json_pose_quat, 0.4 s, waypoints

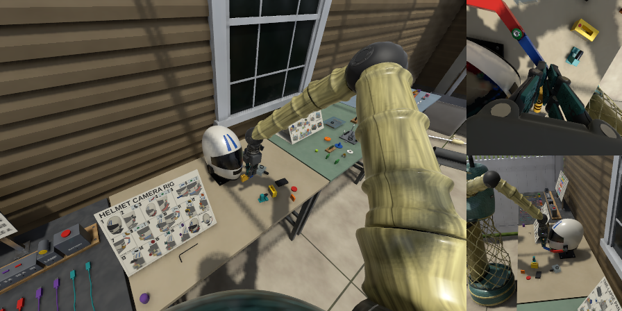R 782 -294 982, 1 0 -100, -96 -26 -1, 7. Base. Head -15 40. Camera 132 -22 1685, 74 -19 -64, -26 -97 0
{"arm": {"position": [0.782, -0.294, 0.982], "rotation": [0.003, -0.795, 0.607, -0.004], "gripper": 0.007}, "base": [0.000, 0.000, 0.000], "head": [-0.258, 0.699]}

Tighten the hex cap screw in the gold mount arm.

{"arm": {"position": [0.770, -0.292, 0.982], "rotation": [0.004, -0.442, 0.897, -0.005], "gripper": 0.000}}
